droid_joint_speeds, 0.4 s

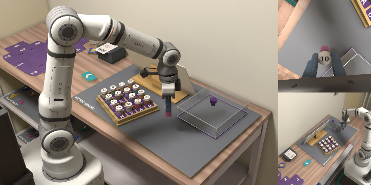R joints 27 9 115 0 56 22, 439 -193 155, 0 0 -100, 76 65 0, 27. Torso joints 434. Base. Camera -397 -885 996, 57 58 -58, 68 -73 -5

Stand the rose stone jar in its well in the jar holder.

[-0.53, -0.18, 0.23, 0.00, -0.06, 0.53, 0.79, 0.000, 0.000, 0.000, 0.000]
